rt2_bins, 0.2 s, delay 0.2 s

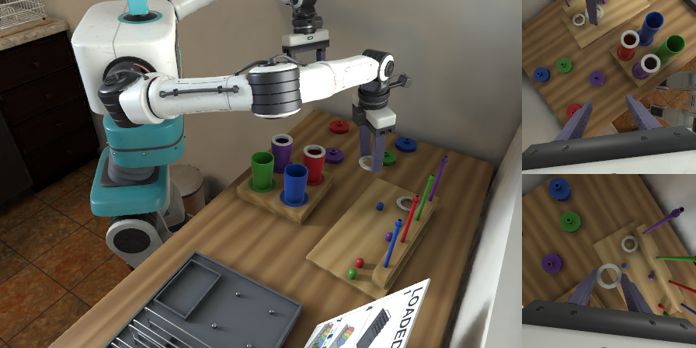R 605 -221 985, 15 1 -99, 8 -100 0, 57. L 508 54 1049, 8 -25 -97, -95 -31 0, 80. Base. Camera 194 -978 1578, 13 77 -62, 99 -16 1

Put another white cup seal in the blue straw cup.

0 95 126 139 128 127 146 161 128 128 128 128 128 128 96 128 128 128
